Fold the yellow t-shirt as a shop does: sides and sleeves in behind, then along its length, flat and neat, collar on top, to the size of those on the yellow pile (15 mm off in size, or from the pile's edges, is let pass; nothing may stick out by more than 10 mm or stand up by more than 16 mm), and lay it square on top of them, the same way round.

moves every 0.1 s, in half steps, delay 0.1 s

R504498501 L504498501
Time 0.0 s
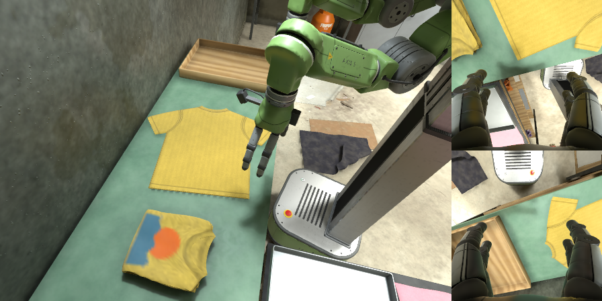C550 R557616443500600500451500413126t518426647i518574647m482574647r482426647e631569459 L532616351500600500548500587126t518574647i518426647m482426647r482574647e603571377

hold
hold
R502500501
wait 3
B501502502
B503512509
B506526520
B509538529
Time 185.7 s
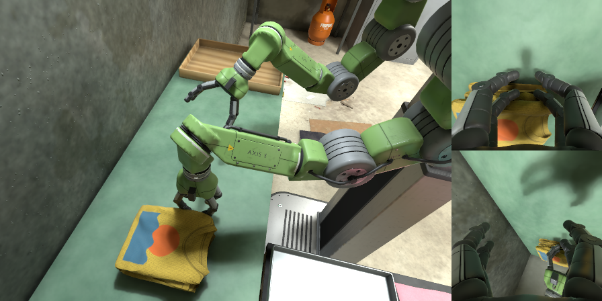C550 R495626391442578477577542452120t519432647i518568646m482568647r482432647e598613422 L492652329500600499598500480024t519520647i518480646m482480647r482520647e569599330

L502498500
hold
hold
Li500499500m500499500
Lt500504500i500496500m500496500r500504500
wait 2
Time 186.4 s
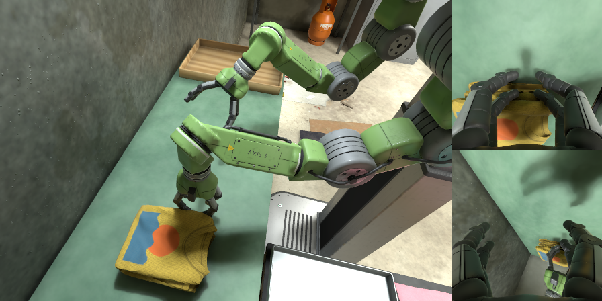C550 R495626391442578477577542452120t519432647i518568646m482568647r482432647e598613422 L492652329500600499598500480028t519522647i518478646m482478647r482522647e569599330

L502498502
L502496502m500499500
L502494502
L502490504
L502484504
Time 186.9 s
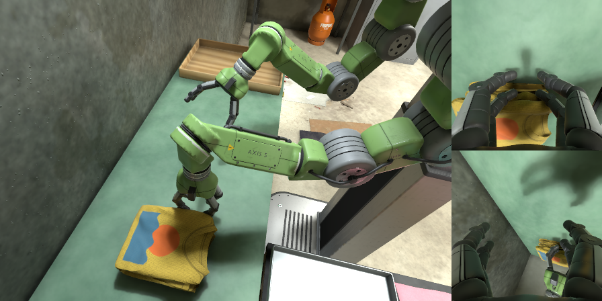C550 R495626391442578477577542452120t519432647i518568646m482568647r482432647e598613422 L492651329500600499598500480032t519524647i518476646m482476647r482524647e569599330

L502478502e494496500
L500472502e492494501
L500466498e488492499
R502498500 L497460492e486484499
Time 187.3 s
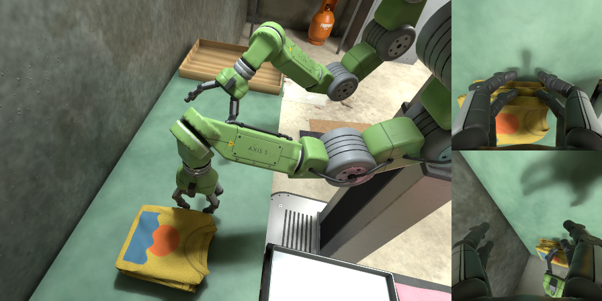C550 R495626391442578477577542452120t519432647i518568646m482568647r482432647e597613422 L492648330500600499598500480032t519524647i518476646m482476647r482524647e568598330

L495462486
L491464483
L490472479
L488476473
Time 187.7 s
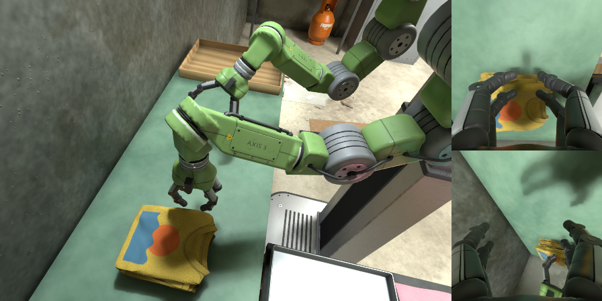C550 R495626391442578477577542452120t519432647i518568646m482568647r482432647e598613422 L490640328500600499598500480032t519524647i518476646m482476647r482524647e566595330

L488482471
L488490471
L490496473500500500500
L490502475
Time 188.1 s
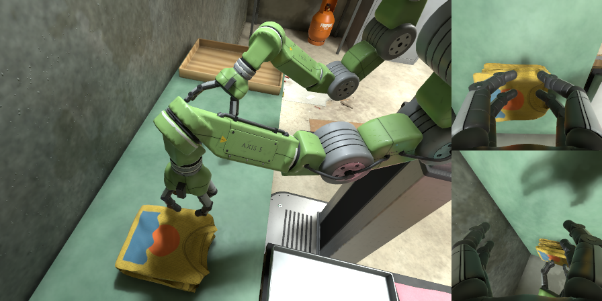C550 R495626391442578477577542452120t519432647i518568646m482568647r482432647e598613422 L488637322500600500598500480032t519524647i518476646m482476647r482524647e562593328

L493504480
L495504486
L497502490
L500502494
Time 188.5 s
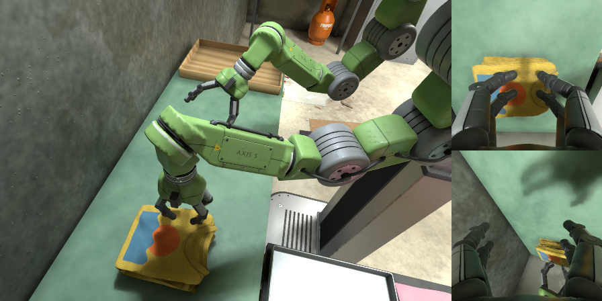C550 R495626391442578477577542452120t519432647i518568646m482568647r482432647e598613422 L486637317500600500598500480032t519524647i518476646m482476647r482524647e560593327

hold
hold
hold
L502502500
L502504500
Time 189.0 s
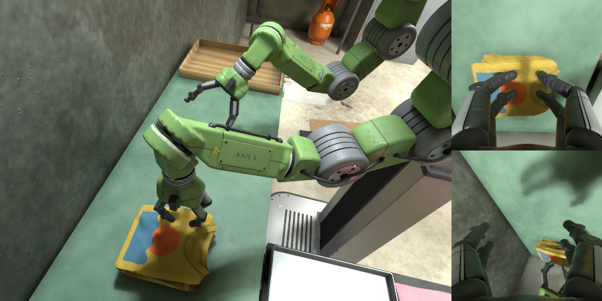C550 R495626391442578477577542452120t519432647i518568646m482568647r482432647e598613422 L485638316500600500598500480032t519524647i518476646m482476647r482524647e560593327

L502510502
L502514502
L502518502
L502520500
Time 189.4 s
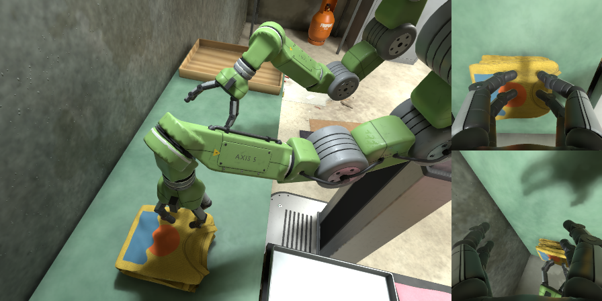C550 R495626391442578477577542452120t519432647i518568646m482568647r482432647e598613422 L485640316500600500598500480032t519524647i518476646m482476647r482524647e560594327

L502524500
L502526498
L502524500
L502522498
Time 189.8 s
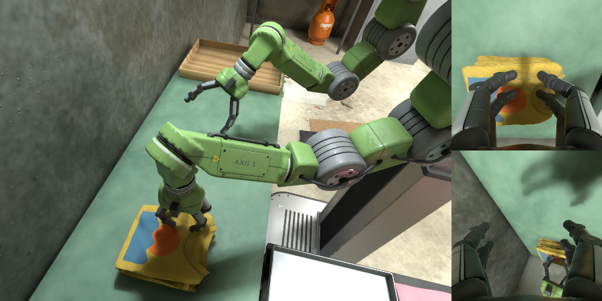C550 R495626391442578477577542452120t519432647i518568646m482568647r482432647e598613422 L485645316500600500598500480032t519524647i518476646m482476647r482524647e560596327

L502518498
L502514500
L502510500
L502508500
